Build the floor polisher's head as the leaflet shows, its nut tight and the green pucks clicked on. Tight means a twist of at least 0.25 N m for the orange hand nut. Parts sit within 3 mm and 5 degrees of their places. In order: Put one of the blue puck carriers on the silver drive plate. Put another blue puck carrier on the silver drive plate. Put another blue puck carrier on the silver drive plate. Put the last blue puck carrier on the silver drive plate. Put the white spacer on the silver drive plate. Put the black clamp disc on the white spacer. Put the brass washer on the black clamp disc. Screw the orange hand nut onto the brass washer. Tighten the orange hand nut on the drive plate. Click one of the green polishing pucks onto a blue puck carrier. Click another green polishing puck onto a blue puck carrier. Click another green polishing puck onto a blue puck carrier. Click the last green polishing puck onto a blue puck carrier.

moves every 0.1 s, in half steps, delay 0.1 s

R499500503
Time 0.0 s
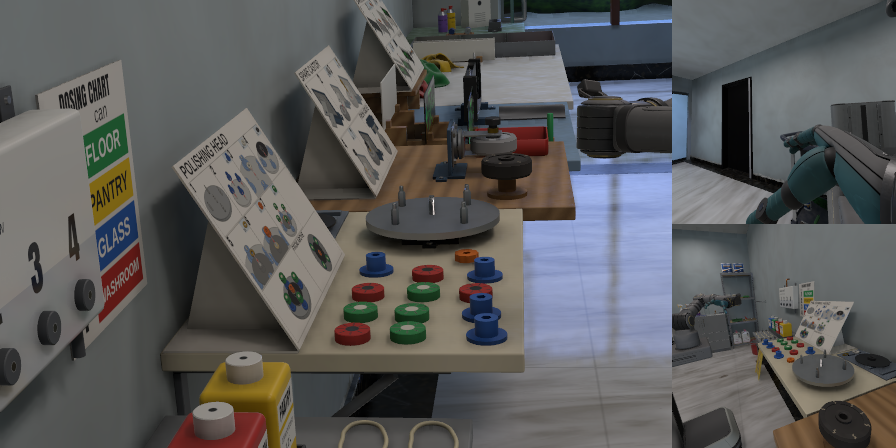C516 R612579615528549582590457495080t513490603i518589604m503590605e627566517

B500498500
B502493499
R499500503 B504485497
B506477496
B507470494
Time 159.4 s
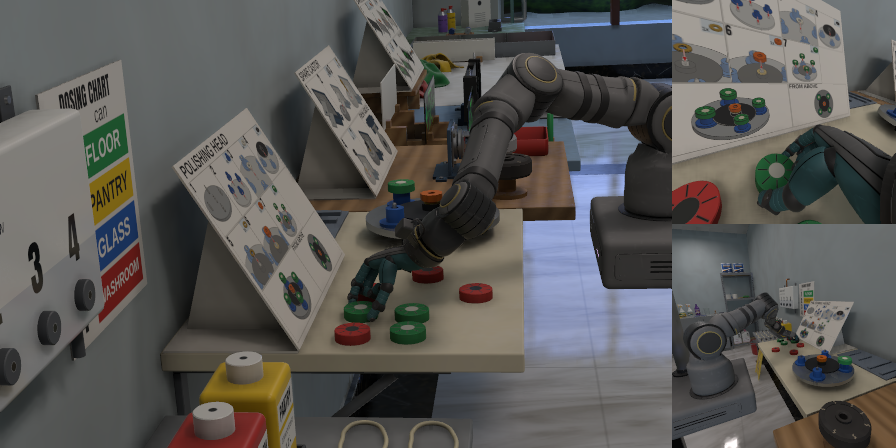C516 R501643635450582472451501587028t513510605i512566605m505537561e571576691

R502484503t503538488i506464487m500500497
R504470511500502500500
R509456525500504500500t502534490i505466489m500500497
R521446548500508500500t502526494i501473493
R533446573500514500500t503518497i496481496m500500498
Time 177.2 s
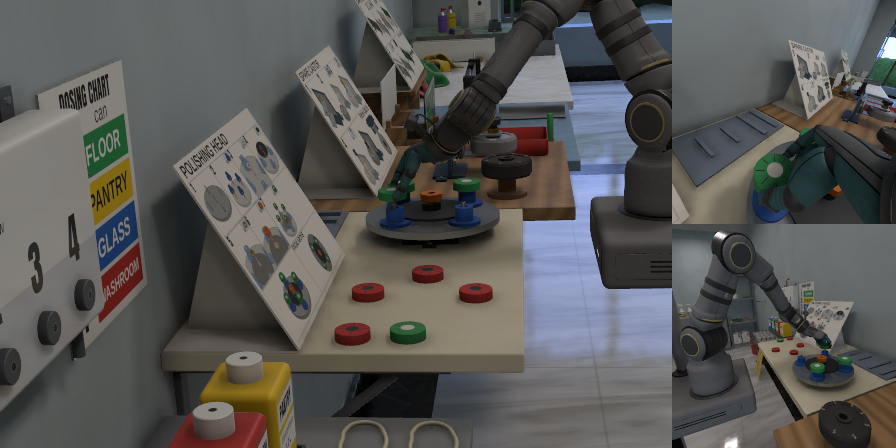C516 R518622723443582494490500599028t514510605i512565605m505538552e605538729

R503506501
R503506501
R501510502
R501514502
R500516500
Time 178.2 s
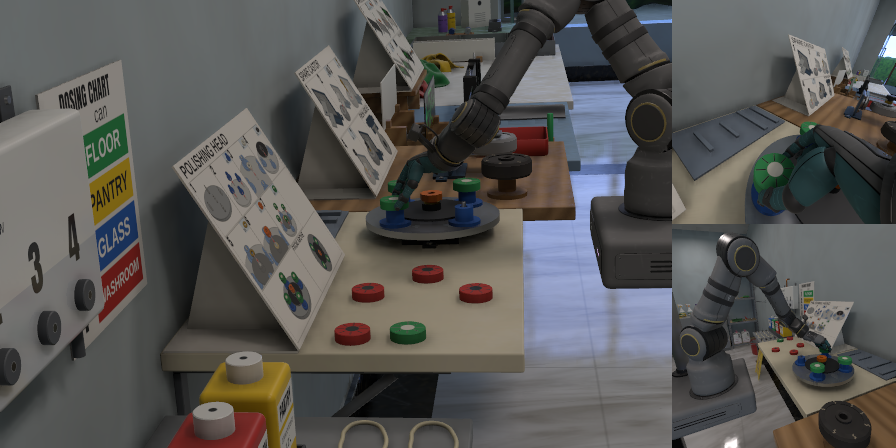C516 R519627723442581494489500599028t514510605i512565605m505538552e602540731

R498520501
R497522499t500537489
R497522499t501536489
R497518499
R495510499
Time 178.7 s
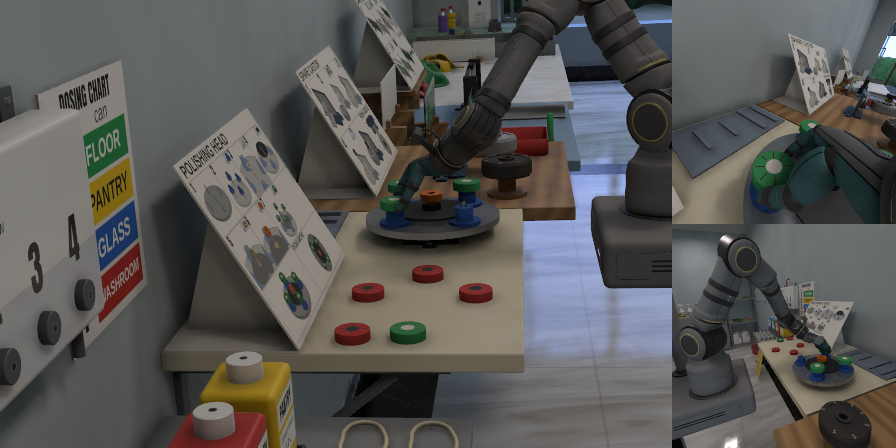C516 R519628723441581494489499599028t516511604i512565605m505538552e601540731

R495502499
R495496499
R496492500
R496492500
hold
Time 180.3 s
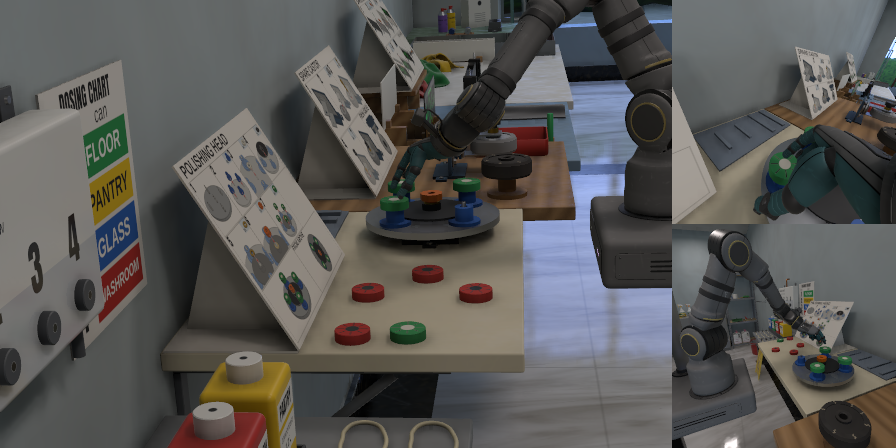C516 R519618709443581490482500598044t513500605i512578605m505536557e605536725

R506496381500472500500i501510499m500500505
R508502380499470498500e467514487
R506506381499470498500
R506510381499468498500
R504512382498466501500m500500501
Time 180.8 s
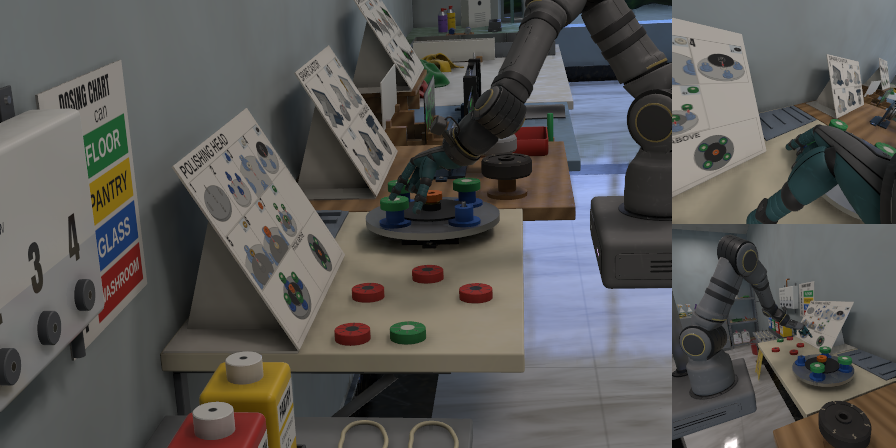C516 R521618681447582477460500592059t513491604i513588604m505536562e598539721

R506514381498466501500
R504516382500466500500
R504518382500466500500e452536468
R504520382499466498500
R504520382499468498500
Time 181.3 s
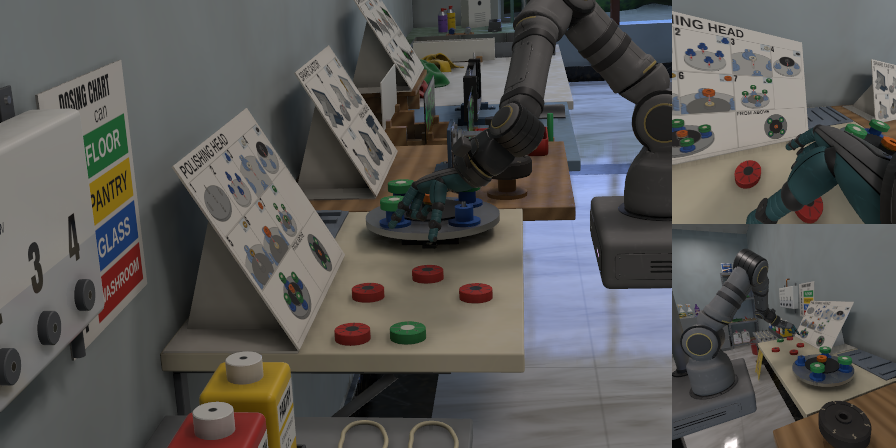C516 R522622653455582464438500578058t513491604i513588604m505536562e587546714

R504522385500470500500
R503524388498474501500
R502524398498478501500
R501524409498484501500
R499522429500488500500
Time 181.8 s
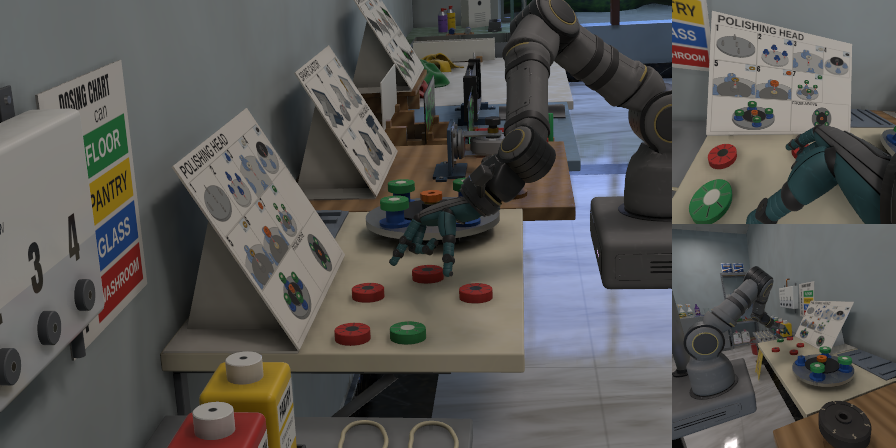C516 R523628628463582456424500565058t513491604i513588604m505536562e579556701

R497520446500492500500
R496516465
R496512481
hold
R499502498
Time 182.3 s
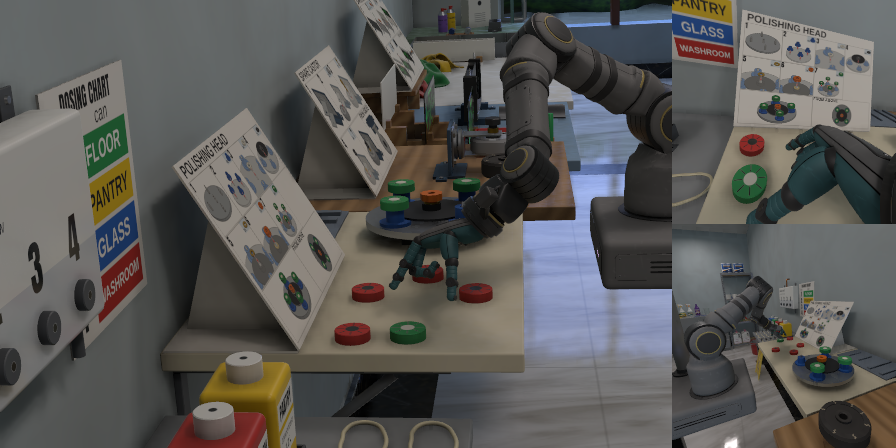C516 R522632619465582455421500562058t513491604i513588604m505536562e577561695

Re495506503
hold
R499498503
hold
hold
hold
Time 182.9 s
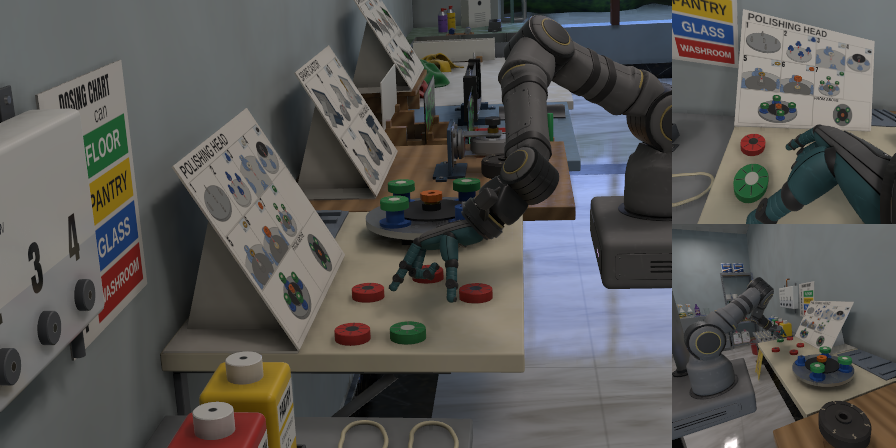C516 R522632619465582455421500562058t513491604i513588604m505536562e577562695

hold
R500498504
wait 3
R494506494t500506501i500497501
R488514486t500508501i500495501
R477528476
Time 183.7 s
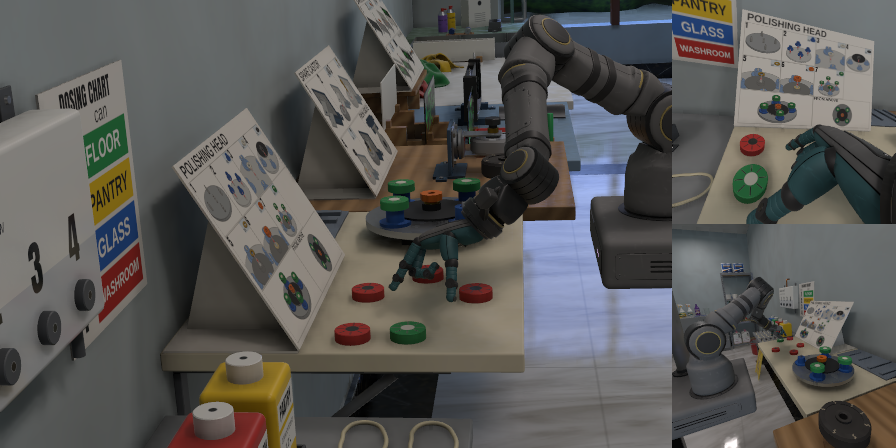C516 R522632619465582455421500562054t513494604i513586605m505536562e576563694

R474538471t499505500i500495500
R476542474i500495500
R483538482t500508501i500491501m500500499
R490528490t500501500i500499500m500501500
R495520496t500499500
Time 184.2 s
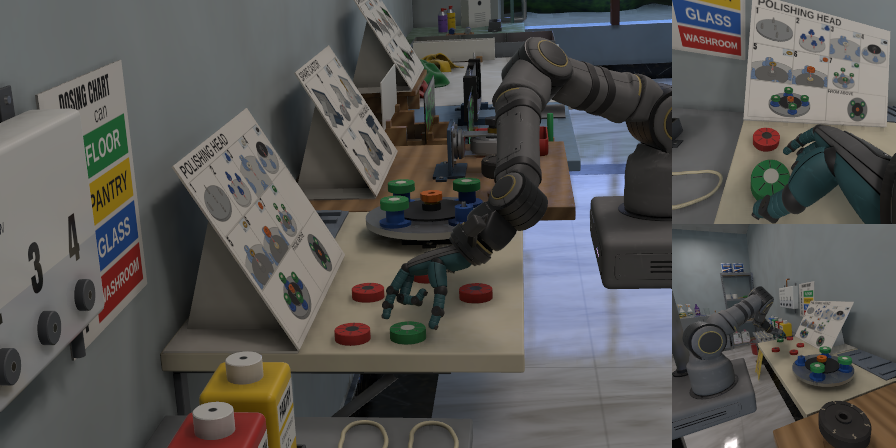C516 R517641613465582456422500562040t513503605i513576606m505536562e574571688

hold
hold
Rm500499500
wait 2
Rt500504500i500495500
Rt500509500i500489500
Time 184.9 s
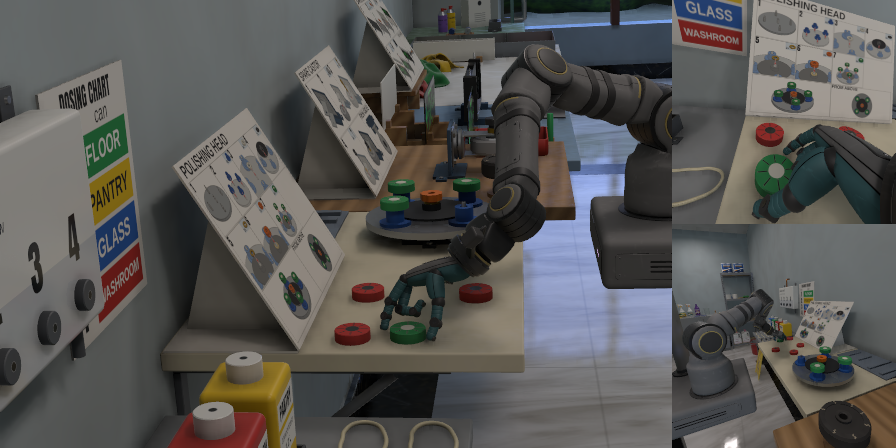C516 R516643612465582455421500562042t512502605i513577605m505536562e574572687

Rt500510500i500489500
Rt500509500i500489500
Rt500503500i500499500
Rt501509499i501488498m500500499
Rt502523496i503474494m500500497
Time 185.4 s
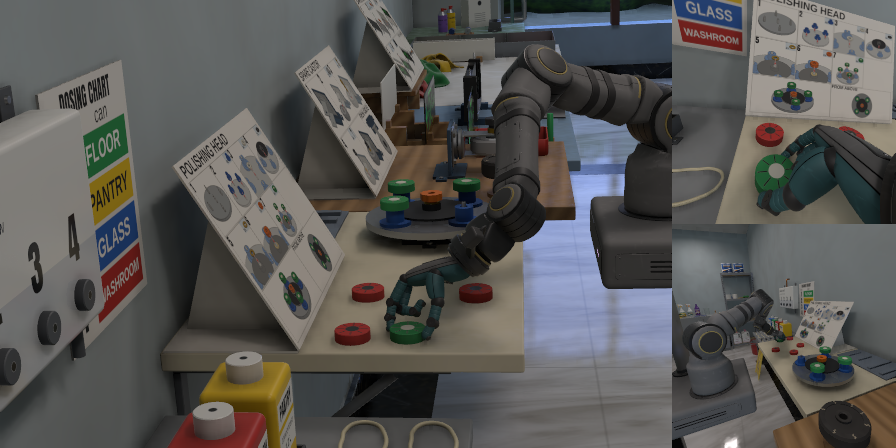C516 R516643612465582455421500562029t513509605i513567605m505536562e574572687

Rt503534491i505465488
R499494503i504467489m500500497
R500488504t503538488i507464487m500500497
R503476514
R508464530499504498500t502537488m500500497
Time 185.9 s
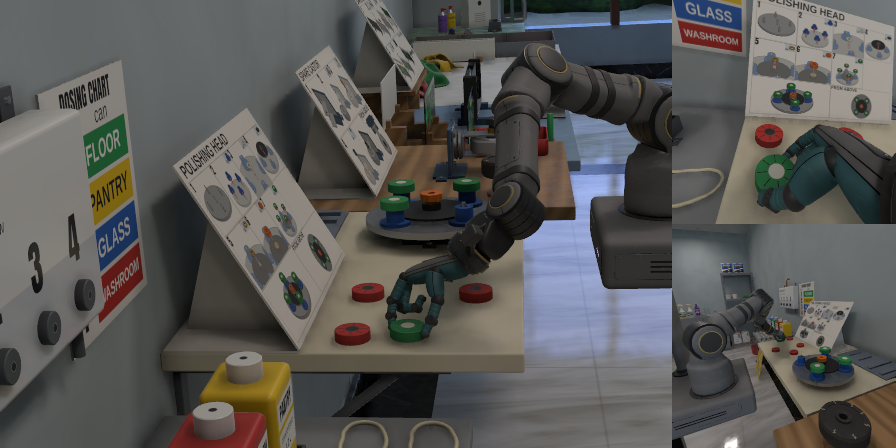C516 R516641613465582455421500562028t513510605i511566605m505536557e574570688

R516458553499510498500
R523456577500518500500
R528460594500526500500m500500498
R533464606500532500500e520448555
R534468612500538500500e523452552
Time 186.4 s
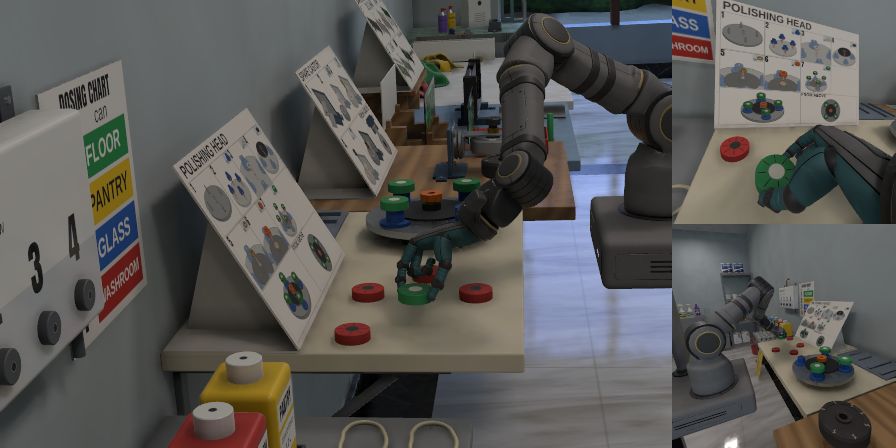C516 R522631633457582461433501575028t512510605i511565605m505536554e578559699

R534470612502540499500m500501499e525456548
R533474610502542499500
R531476607502544499500
R531480602502546499500
R530480601502544499500
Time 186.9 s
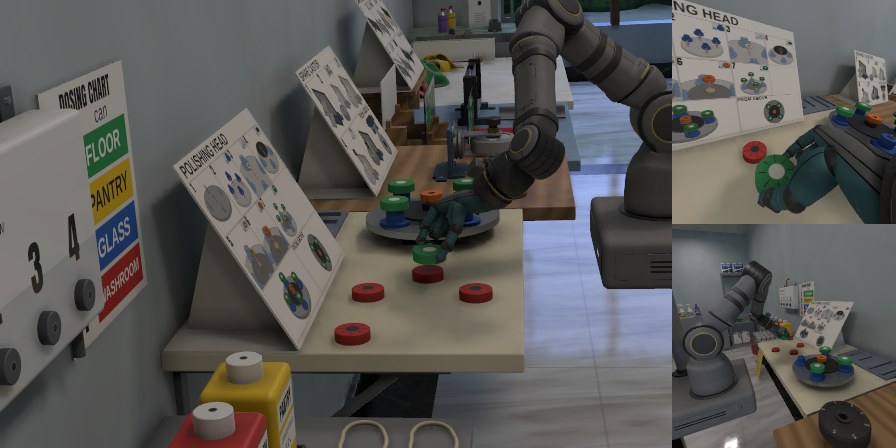C516 R529626655448582476458501591028t512510605i511565605m505537553e584549708

R529482599500544500500
R529482599500544500500
R530484598500544500500e528476530
R530486601501544497500t501536489m500501499
R530486605501544497500
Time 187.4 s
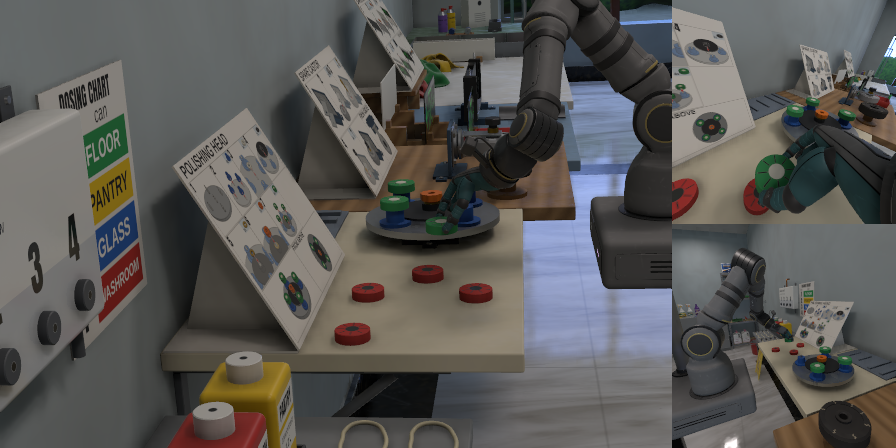C516 R536622680443582496494501600029t511510605i511565605m505538553e592542715

R529486608502544499500
R533486610500544500500
R532488613500542500500
R530492609500536500500e557476518
R528496601502530499500
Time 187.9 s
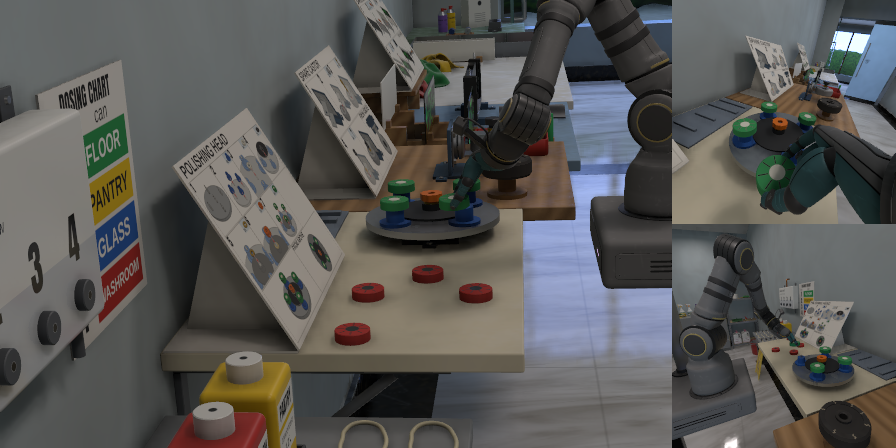C516 R543620703444582512523501597029t509510604i511565605m505538552e604535720

R523500586502522499500t505537489
R521504569500516500500
R514508549499510498500
R508510530
R502508515
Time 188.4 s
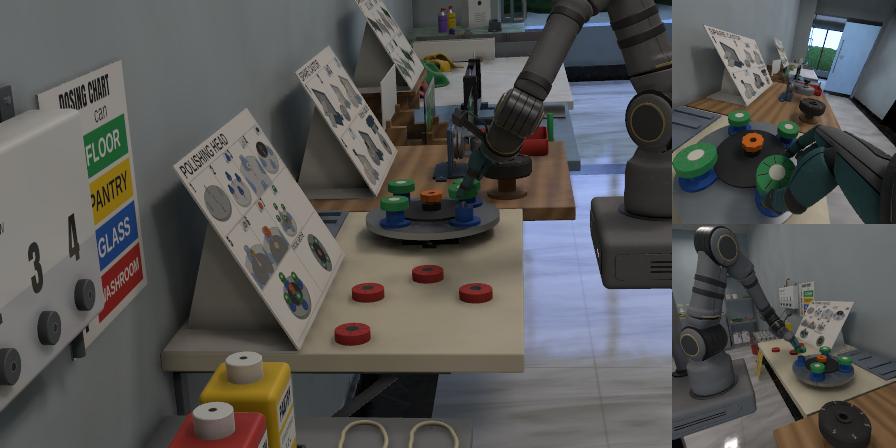C516 R548621718446582519534501594029t510510604i511565605m505538552e612533720

hold
R501502502
hold
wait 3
Rt506537489
hold
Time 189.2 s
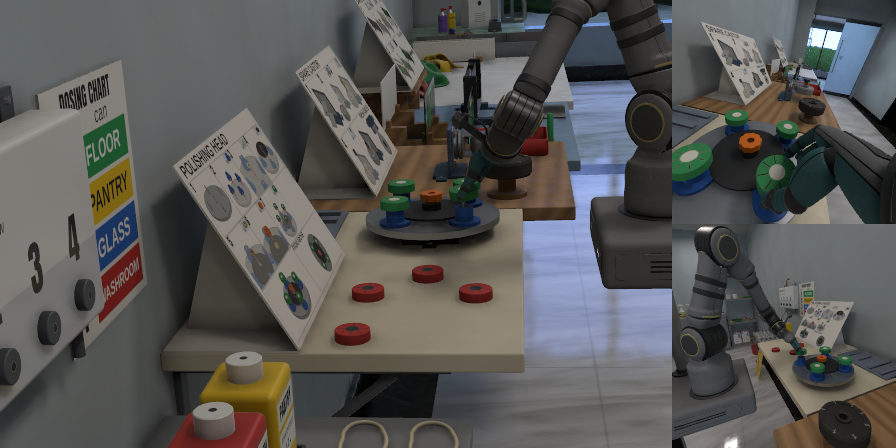C516 R548622718446582519534501594029t510510604i511565605m505538552e612533720

hold
hold
hold
R498500501
hold
hold
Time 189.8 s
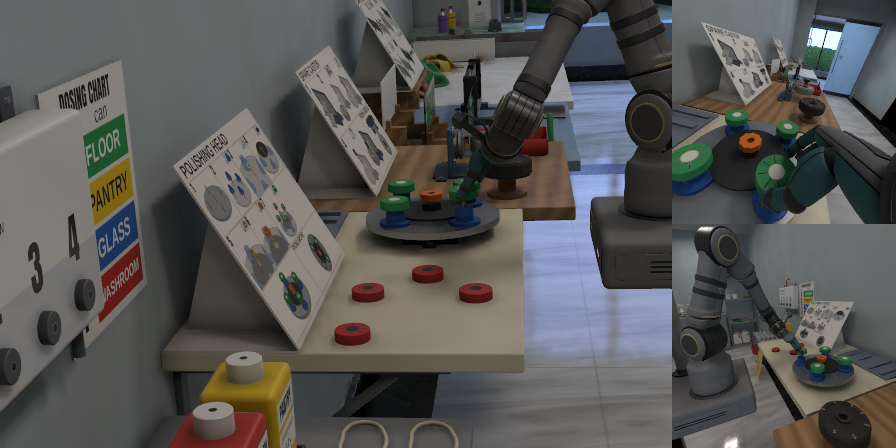C516 R548622718446582519534501594029t512510605i511565605m505538552e612533720

hold
R501504502499500505500
R502510503496500509500
R502514503498500508500
R500514504
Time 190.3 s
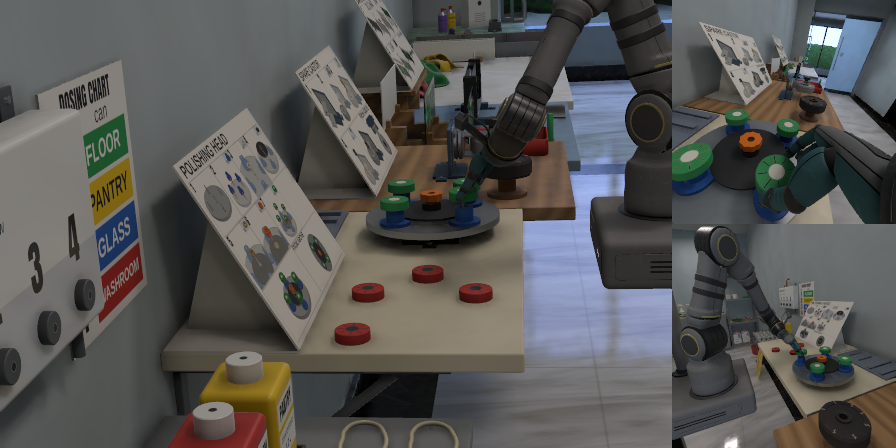C516 R548623718443580518534503594029t512510605i511565605m505538552e612533720

R501516502
R498516501
R500514500
R498512501
R499512503
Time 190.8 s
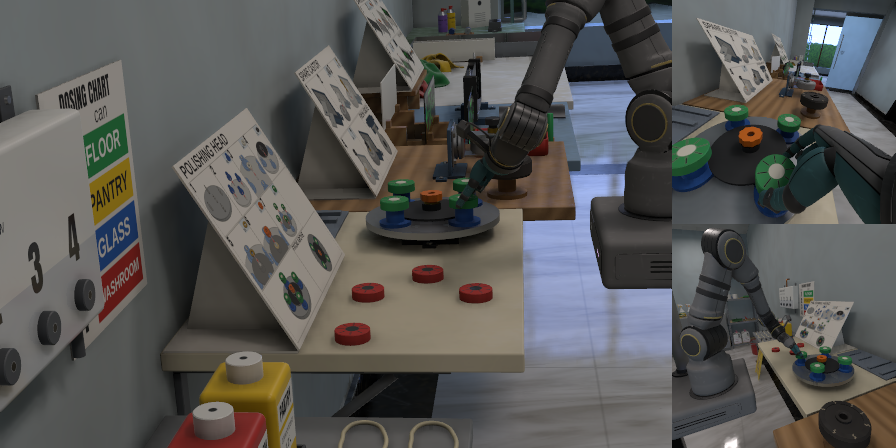C516 R548626718443580518534503594029t513510605i511565605m505538552e608534722

R499516503
R498518501
R498520501t500537488
R497518502t501537489
hold
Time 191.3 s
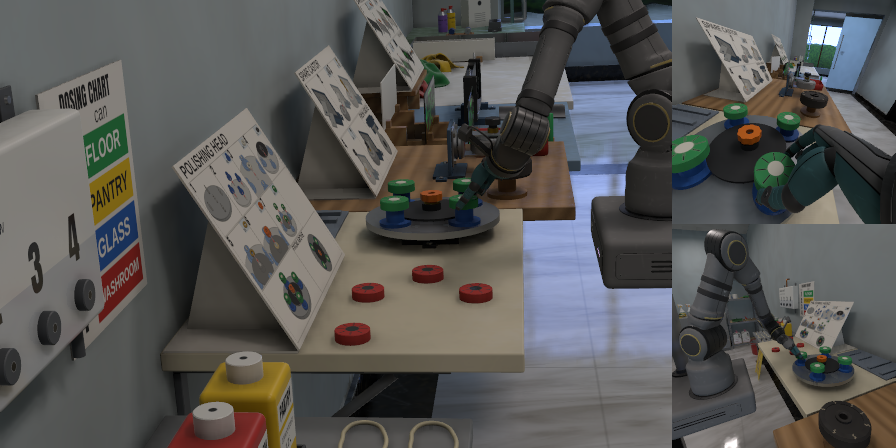C516 R548628718442579519534503594028t516510605i511565605m505538552e606535723

R495508503
R495500503
R495494503
R497490502
R497490502
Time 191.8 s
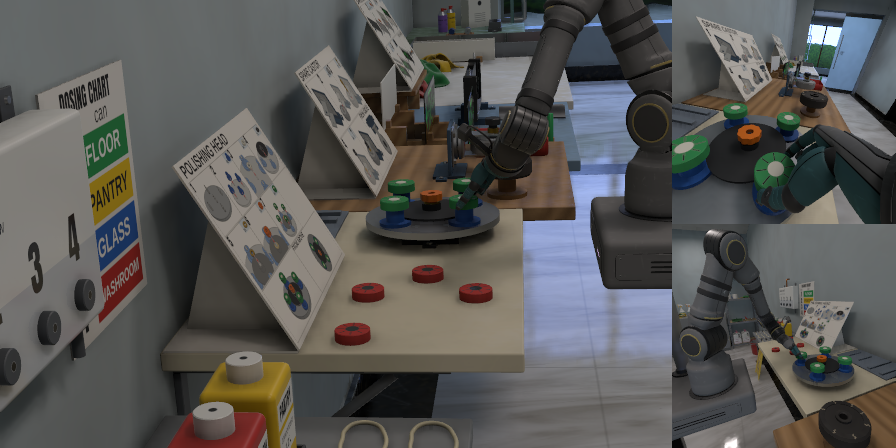C516 R548627718443580518534503594029t514510605i511565605m505538552e608535722

hold
Rt504537489
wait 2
R497496502t502519497i503480496
Rt499500500i500499500
R497490502t500499500i500501500
R497480502t500499500i500501500
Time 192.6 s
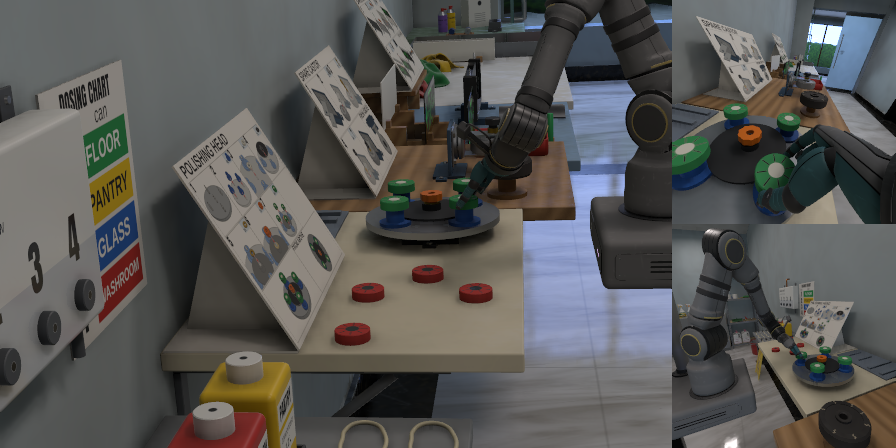C516 R548626718443580518534503594032t513508605i511567605m505538552e608534722

R498462501t501499500i500501500e544482477
R500446496t501498500i500502500e565476456
R499436482t500493500i500507500m500499504e577476424
R495436464500500500500t500490499i501512500m500499505e575484405
R489442437t500487499i502513500m500500505e525496458
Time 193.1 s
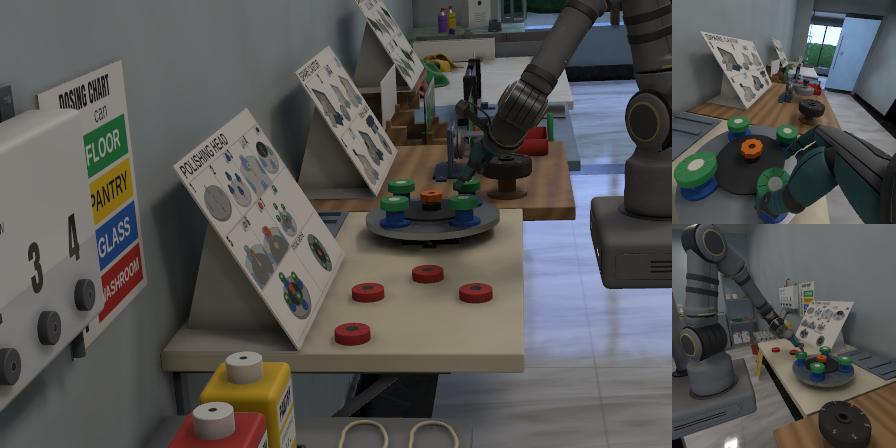C516 R548615716443580518534503594041t513502605i511575605m505537556e622530709

R486452418i502511500m500500505e465508527
R485466417t500495500m500500504e420516562
R485480421i500502500m500499504
R488488431
R491494443
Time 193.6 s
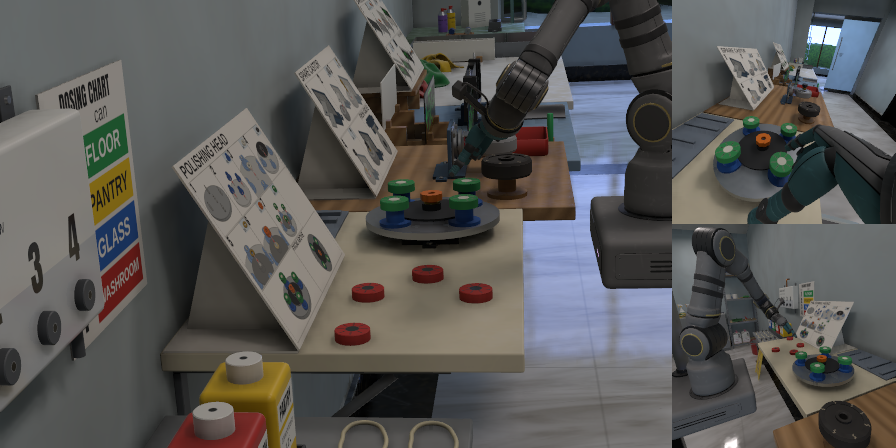C516 R544607696443580518534503594056t513493604i513586605m505536562e609533715

R494496462
R496498477
R497498490
hold
hold
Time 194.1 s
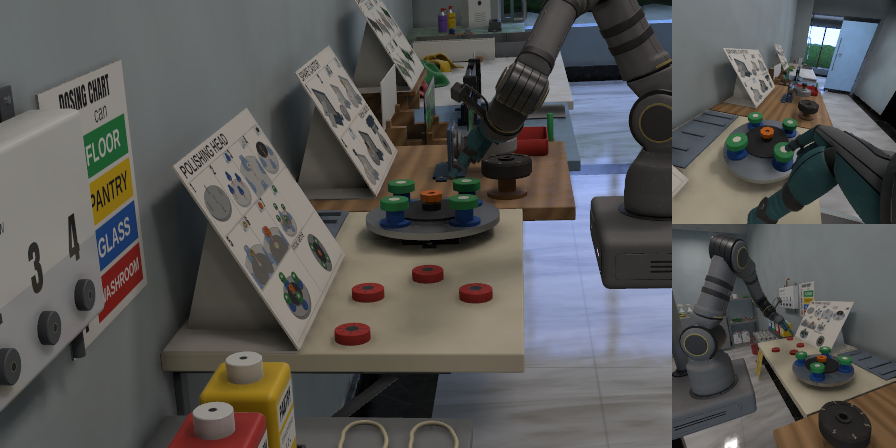C516 R544606691443580518534503594055t513493604i513586605m505536562e604535715

hold
hold
hold
hold
hold
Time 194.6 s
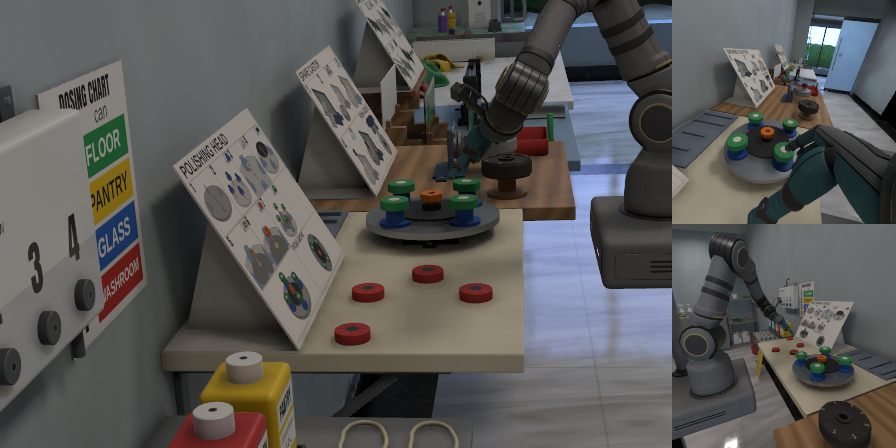C516 R544606691443580518534503594055t513493604i513586605m505536562e604535715

hold
hold
hold
hold
hold
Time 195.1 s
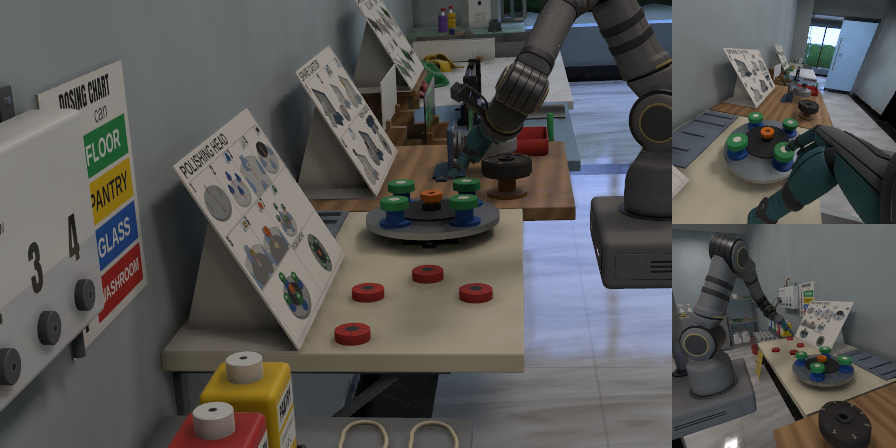C516 R544606691443580518534503594055t513493604i513586605m505536562e604535715

done
